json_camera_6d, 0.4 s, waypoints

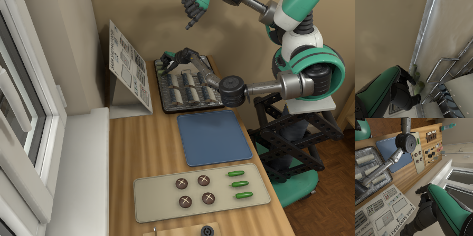R 33 -389 1076, -69 32 65, 12 94 -33, 72, tips 15 -12 123, 15 105 124, 6 43 74, -10 40 66, -21 40 59. L -70 -249 1492, -64 58 51, 15 74 -65, 14, tips 15 -26 124, 15 -68 125, 6 -43 70, -10 -40 62, -22 -40 55. Base. Camera 890, 0 -72 -70
{"right": {"position": [0.033, -0.389, 1.076], "rotation": [0.717, 0.145, 0.681, 0.124, 0.936, -0.330], "gripper": 0.072, "thumb": [0.015, -0.012, 0.123], "index": [0.015, 0.105, 0.124], "middle": [0.006, 0.043, 0.074], "ring": [-0.010, 0.040, 0.066], "little": [-0.021, 0.040, 0.059]}, "left": {"position": [-0.070, -0.249, 1.492], "rotation": [0.751, 0.343, 0.565, 0.152, 0.743, -0.652], "gripper": 0.014, "thumb": [0.015, -0.026, 0.124], "index": [0.015, -0.068, 0.125], "middle": [0.006, -0.043, 0.070], "ring": [-0.010, -0.040, 0.062], "little": [-0.022, -0.040, 0.055]}, "base": [0.000, 0.000, 0.000]}

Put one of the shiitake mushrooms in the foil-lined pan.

{"right": {"position": [0.033, -0.389, 1.076], "rotation": [0.718, 0.145, 0.681, 0.124, 0.936, -0.329], "gripper": 0.072, "thumb": [0.015, -0.012, 0.123], "index": [0.015, 0.105, 0.124], "middle": [0.006, 0.043, 0.074], "ring": [-0.010, 0.040, 0.066], "little": [-0.021, 0.040, 0.059]}, "left": {"position": [-0.070, -0.294, 1.449], "rotation": [0.751, 0.342, 0.564, 0.151, 0.743, -0.652], "gripper": 0.015, "thumb": [0.015, -0.026, 0.124], "index": [0.015, -0.068, 0.125], "middle": [0.006, -0.043, 0.074], "ring": [-0.010, -0.040, 0.066], "little": [-0.021, -0.040, 0.059]}, "base": [0.000, 0.000, 0.000]}
